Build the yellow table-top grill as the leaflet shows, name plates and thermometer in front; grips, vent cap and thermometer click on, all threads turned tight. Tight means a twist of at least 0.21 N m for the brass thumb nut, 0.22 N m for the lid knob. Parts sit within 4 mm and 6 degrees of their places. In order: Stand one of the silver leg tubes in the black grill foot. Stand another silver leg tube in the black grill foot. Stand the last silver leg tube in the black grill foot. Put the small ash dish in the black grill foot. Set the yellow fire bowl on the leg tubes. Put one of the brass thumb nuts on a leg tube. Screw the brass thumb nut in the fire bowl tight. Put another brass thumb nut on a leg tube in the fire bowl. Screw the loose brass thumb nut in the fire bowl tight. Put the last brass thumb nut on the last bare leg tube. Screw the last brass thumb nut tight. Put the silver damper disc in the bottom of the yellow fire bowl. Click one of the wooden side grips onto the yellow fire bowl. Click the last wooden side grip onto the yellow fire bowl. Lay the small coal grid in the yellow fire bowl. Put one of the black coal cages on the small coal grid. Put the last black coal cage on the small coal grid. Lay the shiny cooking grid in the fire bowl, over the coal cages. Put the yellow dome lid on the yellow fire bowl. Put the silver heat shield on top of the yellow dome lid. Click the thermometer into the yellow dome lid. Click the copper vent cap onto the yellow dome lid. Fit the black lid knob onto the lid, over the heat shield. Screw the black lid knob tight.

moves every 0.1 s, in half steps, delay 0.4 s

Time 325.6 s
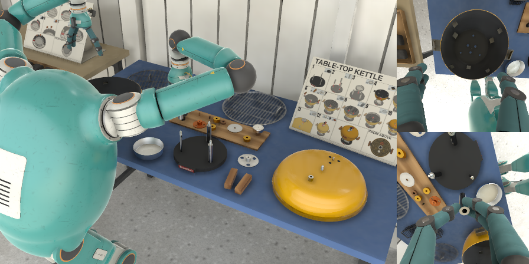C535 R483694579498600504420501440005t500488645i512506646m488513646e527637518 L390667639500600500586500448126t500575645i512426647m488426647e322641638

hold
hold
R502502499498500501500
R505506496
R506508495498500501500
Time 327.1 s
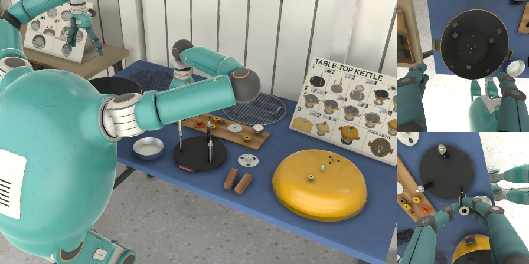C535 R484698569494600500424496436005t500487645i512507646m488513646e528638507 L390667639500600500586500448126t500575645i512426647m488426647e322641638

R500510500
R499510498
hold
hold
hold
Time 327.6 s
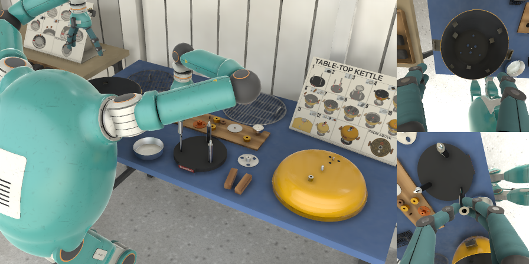C535 R484701569494600500424496436005t500487645i512507646m488513646e529639508 L390667639500600500586500448126t500575645i512426647m488426647e322641638

R500520500
R500540500e501508504
R500550500
R501552502m500490496
R500554500t500507498
R500550500
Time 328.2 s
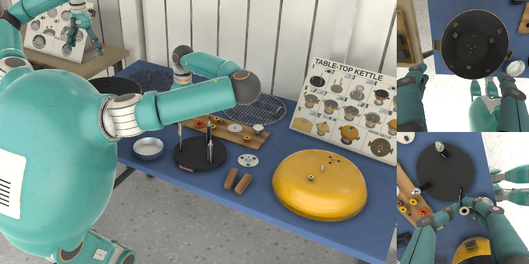C535 R483704569495600500424496436005t500487645i512507646m488513646e529641508 L389667639500600500586500448126t500575645i512426647m488426647e322641638

R500542500
R500534500
R500518500
hold
Rt500508497
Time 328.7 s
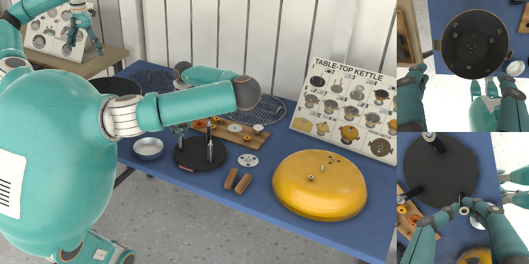C535 R483718569494600500424495436006t500487645i512507646m488513646e530646510 L390667639500600500586500448126t500575645i512426647m488426647e322641638

R500502500i500497499
Rt500506498i500498499m500493497
R500500500t500502499i500499500m500497499
Rt500499500i500501500m500501500
Rt500498500i500502500m500502500
R500496500t500497500i500504500m500503500
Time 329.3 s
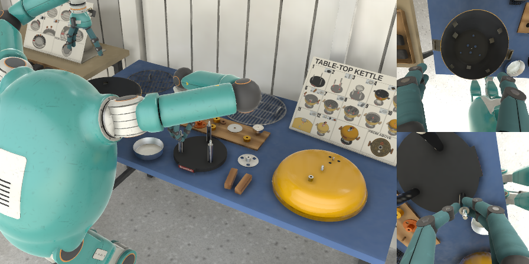C535 R484723569494600500424496436006t500487645i512507646m488513646e530648511 L390667639500600500586500448126t500575645i512426647m488426647e322641638

R500480500t500496500i500505500m500504500
R500464500t500490500i500516500m500509500
R500460500t500493500i500513500m500506500
R500468500m500504500
R500482500
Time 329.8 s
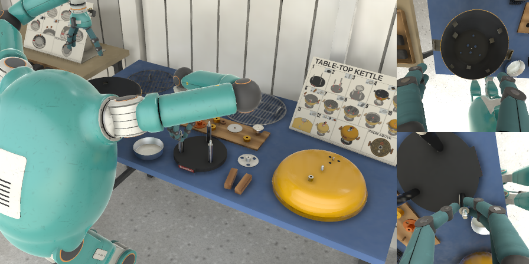C535 R484722569494600500424496436012t500484645i512509646m488516646e530648511 L390667639500600500586500448126t500575645i512426647m488426647e322641638

R500494500
hold
hold
R474504504500488497500t500495500i500504500m500504500
R445510510500476497500t500487500i500512500m500513500e492504559
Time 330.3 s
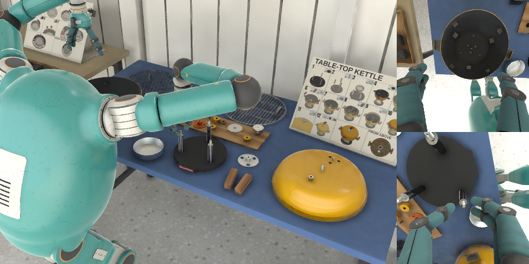C535 R484714569494600500424496436029t500476646i512523646m488523647e530644509 L390667639500600500586500448126t500575645i512426647m488426647e322641638

R418522518500466497500t500480500i500520500m500520500
R402534521500458494500t500476500i500525500m500525500
R402546515500458494500t500474500i500527500m500527500
R413552511502462496500t500473500i500527500m500526500
R437546506503474497500t500478500i500519501m500519500
R460534503503484500500i500512500m500513500e475522542
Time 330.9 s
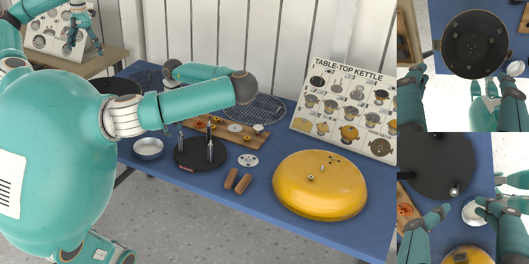C535 R473717571496600499435497424052t500464646i512534646m488534647e528646521 L390667639499600500586500448126t500575645i512426647m488426647e322641638

R482518500501492502500i500507499m500508499
Rt500497499
R500502500t500499499
Ri500501500
R500502500t500504500i500496500m500496500
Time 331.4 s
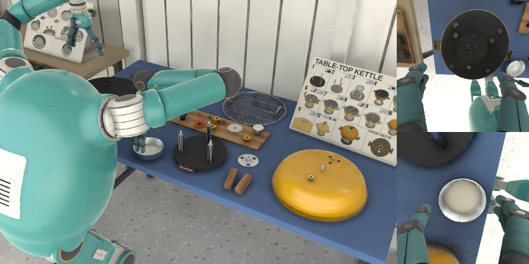C535 R453728574500600500459500409122t500429646i512569647m488568647e519656545 L389667639499600500586500448126t500575645i512426647m488426647e322641638

R498518504t500505500i500495500m500495500
R497536508t500505500i500495500m500495500
R498540504t500504500i500496500m500496500
R500534503t500503500i500495500m500496500
R500520500t500503500i500495500m500496500
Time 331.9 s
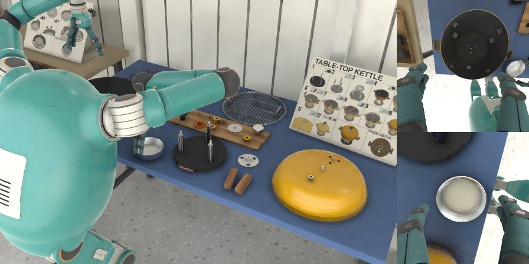C535 R452729574500600500461500408126t500427645i512572647m488572647e519656545 L390667639500600500586500448126t500575645i512426647m488426647e322641638

Rt500503500i500496500m500496500
Rt500503500i500496500m500496500
Rt500503500i500496500m500496500
Rt500498500i500500499m500496500
Rt500502501i500499500m500499500
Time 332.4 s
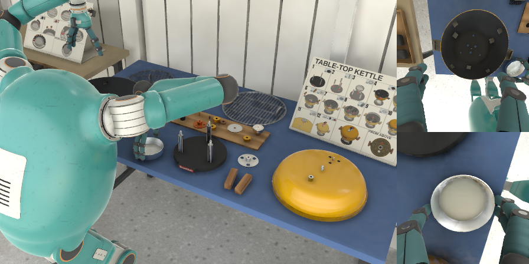C535 R451738575500600500461500408113t500434646i512563647m488564647e518662546 L390667639500600500586500448126t500575645i512426647m488426647e322641638

Rt500510502i500494501m500495501
Rt500517502i500488502m500491501
Rt500517502i500487502m500488502
Rt500517501i500485501m500486501
hold
Rm500486501
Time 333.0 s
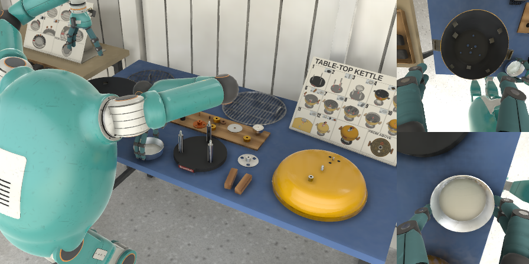C535 R451738575500600500461500408106t500437646i512560647m488560647e518662546 L390667639500600500586500448126t500575645i512426647m488426647e322641638

R500496500
R500482500
R502462499
R510438499500498500500
R520420499499496498500e513438478
R530408498499494498500e515430466
R539404496500492500500e520436449
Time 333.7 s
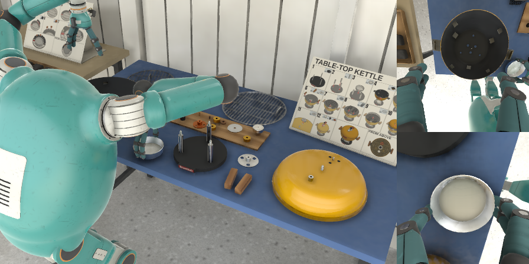C535 R451736575500600500461500408104t500438646i512559647m488559647e518661546 L390667639500600500586500448126t500575645i512426647m488426647e322641638

R556414494500488500500e524448432
R574432492499486498500e526462420
R592458490502482499500e526474407
R600480488502480499500
R597492488502480499500
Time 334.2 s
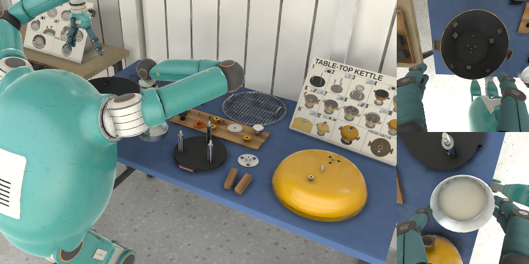C535 R458714574500600501465501406104t500438646i512559646m488559647e522646538 L389667639500600500586500448126t500575645i512426647m488426647e322641638

R586498490500482497500
R563502494500488497500
R539508496500492500500
R519506497
hold
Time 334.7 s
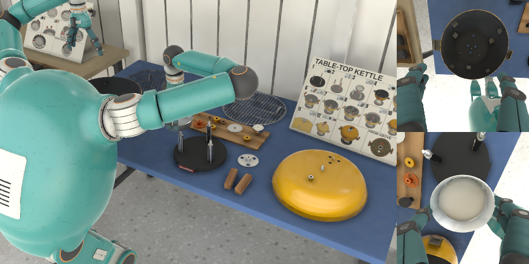C535 R482704571501600501481502402104t500438646i512559646m488559647e528640513 L390667639500600500586500448126t500575645i512426647m488426647e322641638

R500500500500500497500
hold
hold
R519504497498500501500
R537510494
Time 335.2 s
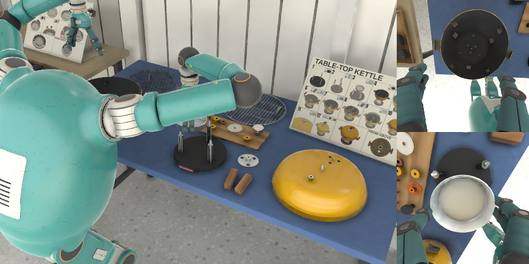C535 R492705570502600502488502401104t500438646i512559646m488559647e529641505 L390667639500600500586500448126t500575645i512426647m488426647e322641638

R537520494497500503500
R526530496
R514540498
R506546500
R500550500e502512506
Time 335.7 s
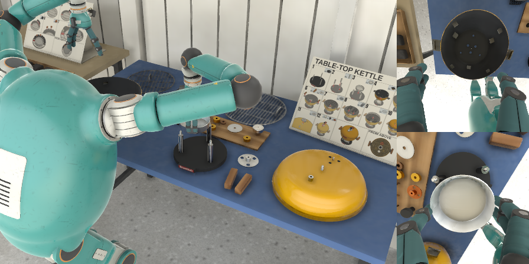C535 R496706569502600501488501401104t500438646i512559646m488559647e529641503 L390667639500600500586500448126t500575645i512426647m488426647e322641638

R500550500
R500546500
R500546500
R500546500
R499544498
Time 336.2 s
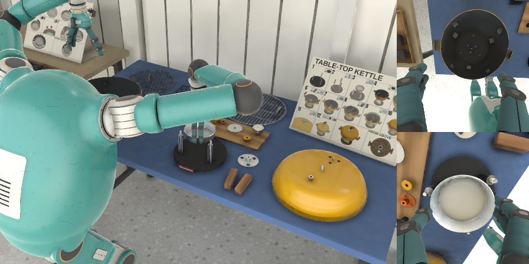C535 R500716569501600500488500401104t500438646i512559646m488559647e530645503 L390667639500600500586500448126t500575645i512426647m488426647e322641638

R499538498
R500528500
R500514500
R500504500
hold
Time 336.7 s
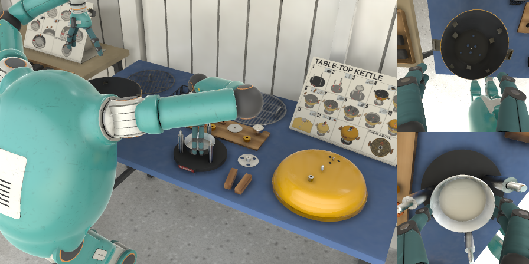C535 R500730569501600500488500401104t500438646i512559646m488559647e531650505 L390667639500600500586500448126t500575645i512426647m488426647e322641638

hold
Rt500508501i500493501m500493501
Rt500499500i500500501m500500501
Rt500499500i500502500m500501500
Rt500498500i500502500m500502500
Rt500497500i500503500m500503500
R500494500t500493500i500508500m500508500
R500474500
R500450500t500497500
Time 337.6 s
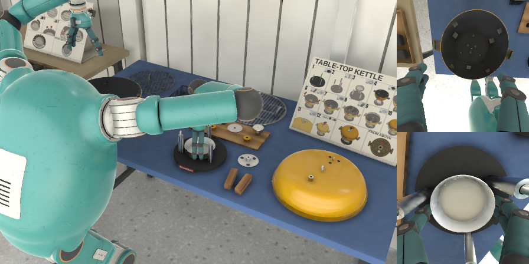C535 R500734569501600500488500401109t500436645i512562647m488561647e531652506 L390667639500600500586500448126t500575645i512426647m488426647e322641638

R500432500
R500424500e497464487
R500436500e494466487
R500454500
R500478500
hold
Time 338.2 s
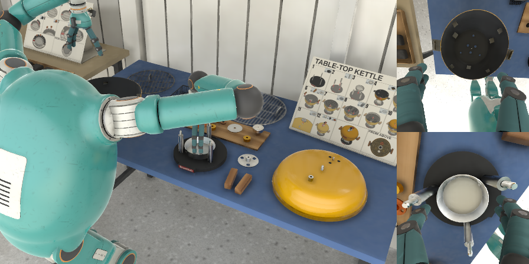C535 R500724569502600500488500401123t500429645i512570646m488569647e530648504 L390667639500600500586500448126t500575645i512426647m488426647e322641638

R500498500
hold
R497498503t500505500i500495500m500496500 L498504501t500496500i500504500m500504500
R482490513501492502500t500513500i500488500m500488500 L489520512500502500500t500488500i500512500m500512500e478494490
R464478526501484502500t500512500i500488500m500488500 L477540525t500488500i500512500m500512500e459488480
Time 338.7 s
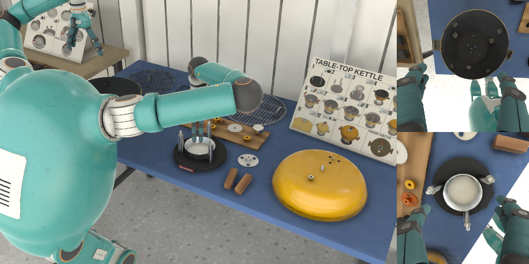C535 R500713569501600500488500401123t500429645i512570646m488569647e530643502 L390667639500600500586500448126t500575645i512426647m488426647e322641638

R440472541500472500500t500509500i500489500m500489500 L464564538500504500500t500490500i500511500m500511500e448498476
R423470555500464500500t500505500i500488500m500489500 L458584546500506500500t500493500i500511500m500511500e445512476
R411476562500458500500t500504500i500488500m500489500 L456596550502506499500t500495500i500511500m500511500e452518478
R407488564498456501500t500505500i500488500m500489500 L459598548502504499500t500495500i500511500m500511500e456520480
R407494566500456500500t500507500i500488500m500489500 L461594544502504499500t500494500i500511500m500511500e466524485
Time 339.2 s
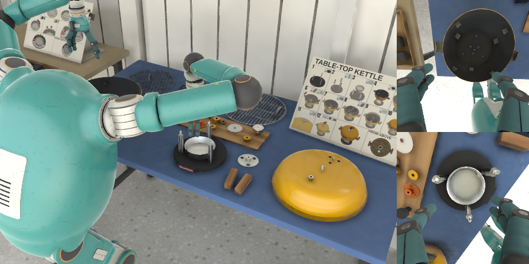C535 R494710573501600501496501400099t500441645i512558647m488558647e529643506 L386673643499600500585500447108t500563646i512438647m488438647e318640636

R408498565500458500500t500508500i500488500m500488500 L464588538500504500500t500492500i500511500m500511500e474522488
R408498565500458500500t500509500i500488500m500488500 L475568526t500491500i500511500m500511500
R407500564501456502500t500509500i500488500m500488500 L488544513502502499500t500491500i500512500m500512500
R407500564501456502500t500509500i500488500m500488500 L495522507t500491500i500512500m500512500
R407500564501456502500t500511500i500495500m500493500 Lt500491500i500512500m500512500
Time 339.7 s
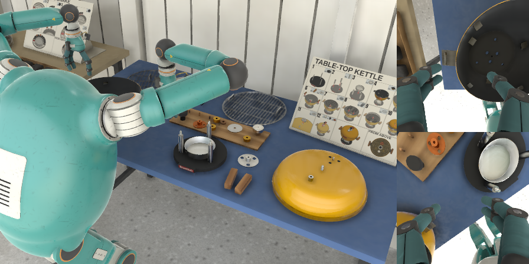C535 R470705590501600500536500407074t500450646i512540647m488541647e523643535 L375699656499600500582500443082t500554646i512455647m488455647e306645630

R413502561501460502500t500512500i500495500m500494500 Lt500492500i500511500m500511500
R423506555501464502500t500512500i500497500m500496500 Lt500489500i500506500m500506500
R444510540500474500500t500502500i500498500m500498500e447502540 Lt500488500i500504500m500504500
R467514523500484500500t500504499i500495499m500494499 Lt500487500
R485510510t500504500i500499500m500499500 Lt500496499i500505499m500505499
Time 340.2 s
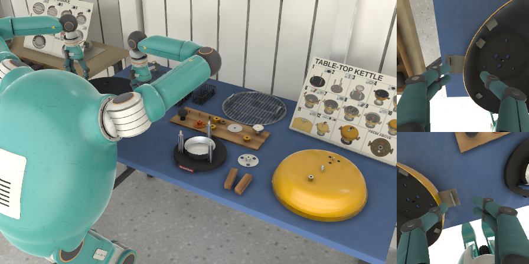C535 R444705608500600500570500429044t500465646i512525647m488526647e505646561 L372708659500600500582500442051t500540646i512472647m488472647e303647629

R496504501501498502500t500505499i500498499m500497499 Lt500490496i500510497m500510497
R500500500t500510497i500494498m500494498 Lt500497500i500500499m500500499
Rt500501500i500499500m500500499 Li500497501m500497501
R500502500t500504499i500496499m500496499 L500504500t500500501i500501501m500501501
R504518499500502500500t500501501i500498501m500498501 L499514498t500495500i500503501m500503501
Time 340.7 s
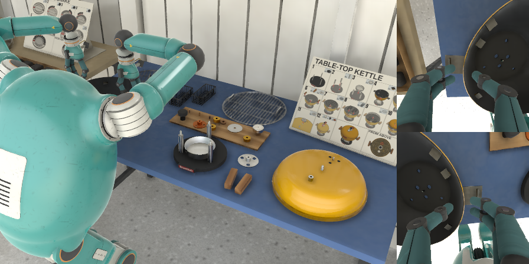C535 R433708616500600499582499442030t500474645i512521646m488521647e492648571 L372708659500600500582500442029t500526646i512479646m488479646e303647629

R507536499t500502501m500498501 L500526497i500505500m500505500
R504540499500502500500t500502501i500498501m500498501 L500532497t500495500i500505500m500505500
R500534500t500503501i500496501m500497501 L502532499t500495500i500505500m500505500
R500520500t500504500m500496500 L500528500t500495500i500505500m500505500
Rt500504500i500495500m500495500 L500524500t500495500i500505500m500505500
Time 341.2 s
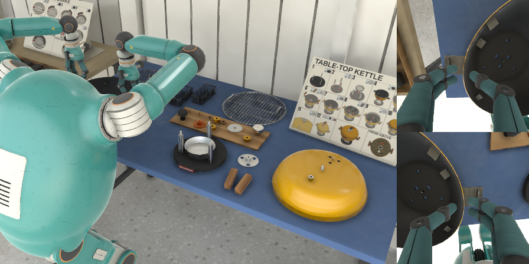C535 R434711616500600500581500442019t500480644i512517646m488516646e493649571 L372710658500600500582500442020t500520645i512483647m488483647e303648629

Rt500505500i500494500m500495500 L499514498t500495500i500505500m500505500
Rt500504500i500494500m500495500 Lt500495500i500505500m500505500
Rt500504500i500494500m500495500 Lt500500501i500505500m500505500
Rt500504500i500495500m500495500 Lt500497499i500502499m500502499
Rt500504500m500496500 Lt500489494i500506496m500506496
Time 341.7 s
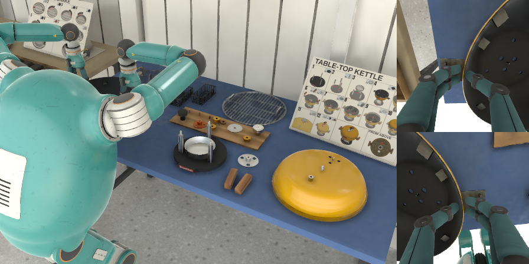C535 R434717616500600500581500441010t500485645i512512647m488512647e493653571 L372717658500600500582500442006t500512645i512490647m488490647e304650630

Rt500507497i500494497m500495497 Lt500480489i500513493m500513493
Rt500516491i500487492m500488493 Lt500475485i500516491m500516491
Rt500524485i500481488m500482489 Lt500477487
Rt500523486i500482490m500483491 L498498501500498500500t500477487i500516492m500516492
hold
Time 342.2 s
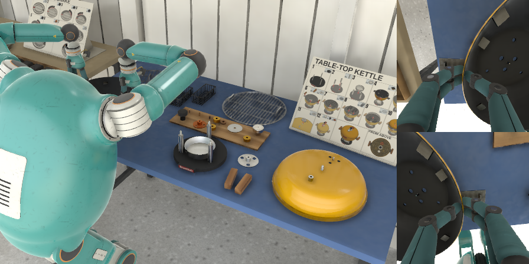C535 R434716616500600500581500441000t500489646i512505647m488506647e493653571 L372718658500600500582500442000t500510645i512495645m488495645e303650630

hold
R500480500 L498480501
R503464497 L502464499
R518454482 L515454484
R535458465500498500500 L533458464
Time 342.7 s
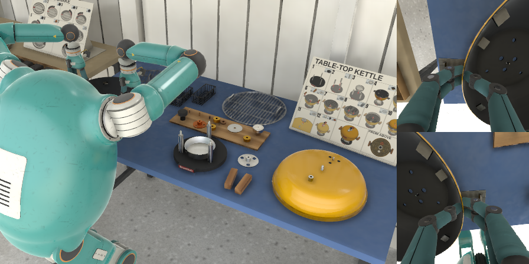C535 R434717616500600500581500441000t500491644i512504646m488504645e493653571 L372718658500600500582500443000t500509644i512496645m488496645e303650630

R552462453 L547462450500498500500
R560466447500498500500 L553464442500496500500
R561466445500496500500 L554464440
R561466445 L554466440500498500500e550498525
R564466448 L557466444498496501500e557496527
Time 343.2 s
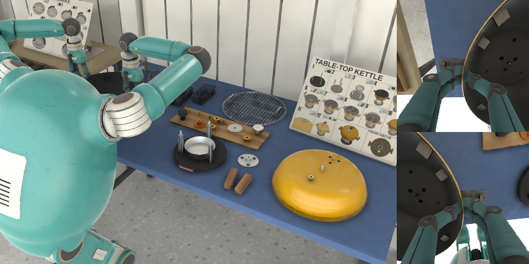C535 R439708611500600500582500442000t500491644i512504646m488504645e497648568 L377709653500600500582500443000t500509644i512496645m488496645e305649631

R566466454497496500500 L561464448
R567466456 L562466450500496500500
R569466454500498500500 L564466448
R566466451500498500500 L561466445500498500500
R564466448500496500500e530480422 L558466442498496501500
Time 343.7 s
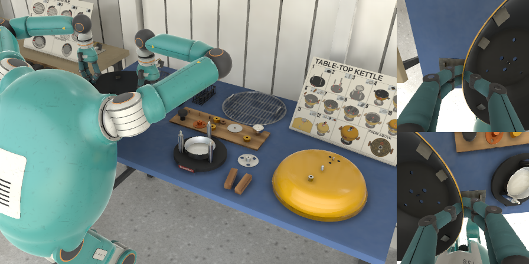C535 R456699597500600501583500444000t500491644i512503646m488504645e513643552 L393700637500600500584500445000t500509645i512496645m488496645e316649637

R558468445e528480419 L553466439
R554468440500498500500e521482414 L549468434500498500500
R550468439500498500500e517482412 L545468430500498500500
R545470438 L538470431
R535472449499498498500 L531472444500498500500
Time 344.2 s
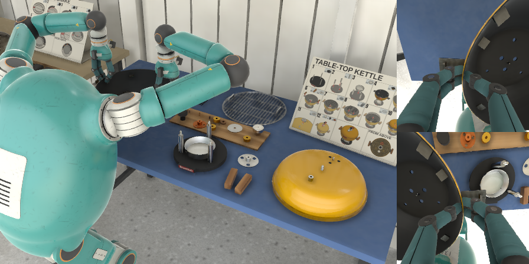C535 R474691584500600501585500447000t500491644i512504646m488504645e523639531 L409692623500600500585500448000t500509645i512496645m488496645e337649643

R524482464497498500500 L520482459
R513490481 L510490478499498498500
R505494493500500500500 L502494493
hold
hold
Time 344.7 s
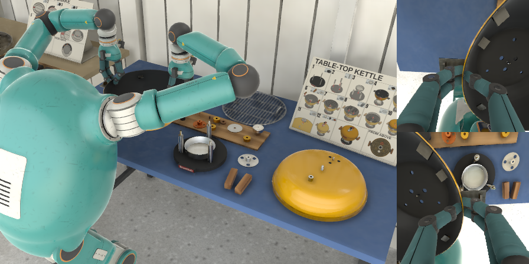C535 R485684568500600500585500448000t500491644i512503646m488504645e528636509 L420685606500600501586501449000t500509645i512496645m488496645e357644643

R523500493 L522498492e525492495
R546502487 L544500484e548492491
R561502482 L557502478
R564500480500498500500 L561500477
R561502479 L560502478
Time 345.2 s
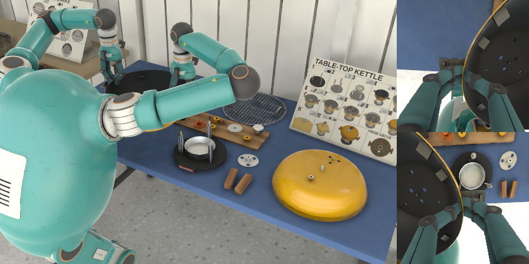C535 R487683567500600500586500449000t500491644i512503646m488504645e528635506 L422684604500600500587500450000t500509645i512496645m488496645e359643643

R560502481 L557502478500498500500
R555502482 L554502477
R553500481 L553500479
R551500483 L551500480
R549498484 L550498481
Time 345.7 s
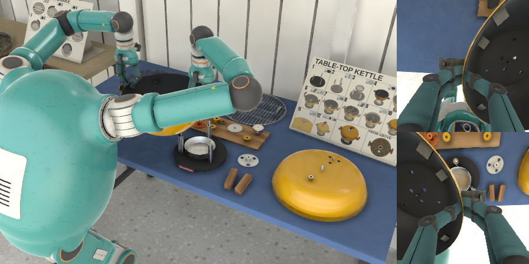C535 R501684562500600500586500449000t500491644i512504646m488504645e527636493 L436685599500600500586500450000t500509645i512496645m488496645e375643639

R547498484 L545498482
R545498485 L545498482
R542500485502500499500 L543500482
R541500486 L541500483
R538500486 L537500484
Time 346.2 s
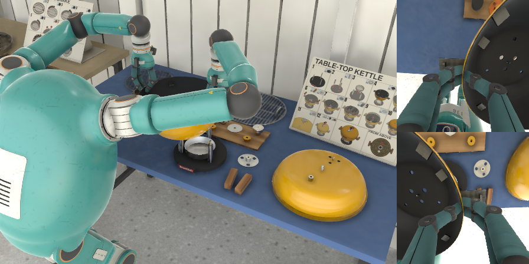C535 R517685556500600500586500449000t500491644i512503646m488504645e526636484 L451686593500600500587500450000t500509645i512496645m488496645e389642633

R535500489500500500500 L535500486
R529502491 L529504488500498500500
R522506492 L523506491
R512504495 L513502494
L503498497
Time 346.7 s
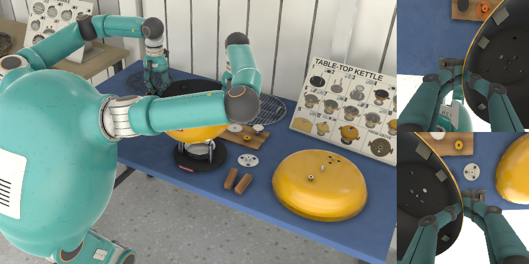C535 R529686552500600500586500449000t500491644i512503646m488504645e524636479 L463687589500600500587500451000t500509645i512496645m488496645e399642627

hold
R497496500
hold
Li500517491m500517491
hold
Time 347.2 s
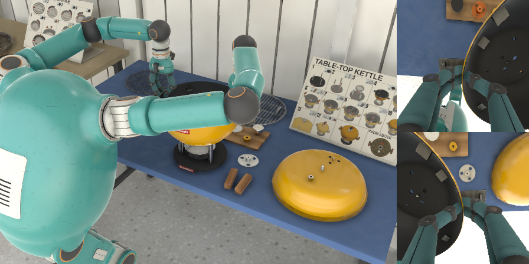C535 R533688551500600500586499449000t500491644i512504646m488505646e524636478 L467689587500600500587501451000t500508644i512496645m488496645e403643623

R497496500
hold
L500496497
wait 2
R498498501 L502498499
R499502498 L503502500499502498500
R499506498 L503506500
R499508498 L502506499
R497508500 L502508499
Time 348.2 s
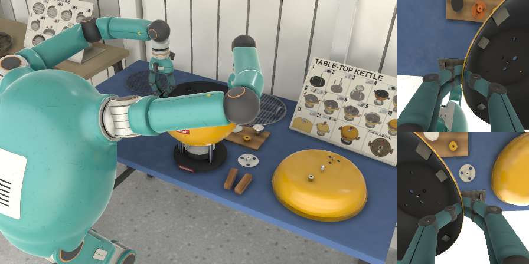C535 R533687551501600500586499449000t500491644i512504646m488505646e524636477 L467689587500600500587500451000t500508644i512495645m488496645e403643623

R497508500 L500508500
R498508501 L499508498
R498506501 L499506498
R497506500 L500506500
R497506500 L500506500
